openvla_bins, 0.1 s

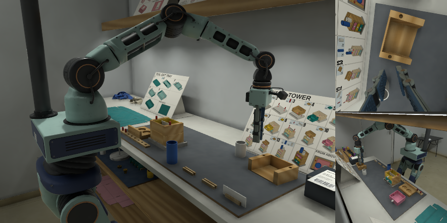R 342 92 1013, 1 97 24, -54 20 -82, 26. Base. Camera 466, -1 -97 -24

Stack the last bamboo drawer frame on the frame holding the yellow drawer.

141 133 120 128 153 134 48 128 128 128
